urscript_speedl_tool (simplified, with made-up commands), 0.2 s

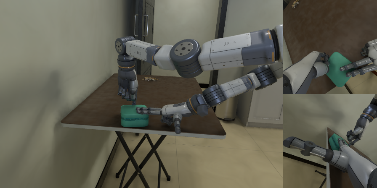R 89 364 710, -27 96 9, -90 -28 33, 96, tips 122 2 32, 26 156 77, 3 167 80, -9 32 68, -27 32 60. L -36 287 781, -8 88 -46, -15 -47 -87, 0, tips 27 -83 89, 22 -101 124, 5 -34 77, -9 -33 67, -19 -35 61. Camera 348, 1 30 96, 100 -3 0

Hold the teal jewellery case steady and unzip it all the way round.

right: speedl(in_tool([0.000, 0.000, 0.000, 0.00, 0.00, 0.00]), a=5)
right: rq_move(1)
right: set_thumb([0.000, 0.000, 0.000])
right: set_index([0.000, 0.000, 0.000])
right: set_middle([0.000, 0.000, 0.000])
right: set_ring([0.000, 0.000, 0.000])
right: set_little([0.000, 0.000, 0.000])
left: speedl(in_tool([-0.044, 0.014, 0.010, 0.05, 0.06, -0.27]), a=5)
left: rq_move(255)
left: set_thumb([0.000, 0.000, 0.000])
left: set_index([0.000, 0.000, 0.000])
left: set_middle([0.000, 0.000, 0.000])
left: set_ring([0.000, 0.000, 0.000])
left: set_little([0.000, 0.000, 0.000])
